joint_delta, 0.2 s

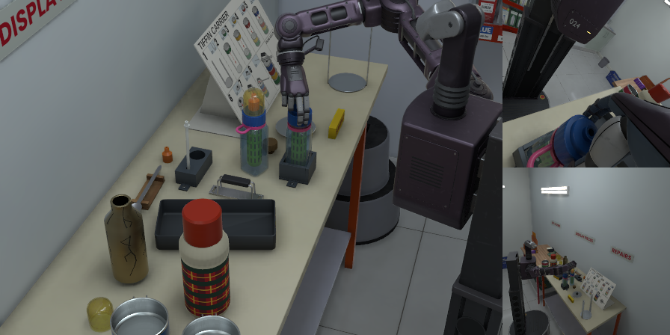R joints 111 39 -114 89 144 -81 -93, 443 -109 1033, 0 0 -100, -67 74 0, 65, tips 13 1 104, 20 78 105, 5 78 105, -8 34 55, -18 33 50. Torso joints 651. Base. Camera -338 1240 2030, 45 -66 -60, -83 -56 -1

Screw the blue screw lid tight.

R499502500500499501502491t500505500i500495500m500495500r500500500l500500500 B500500500
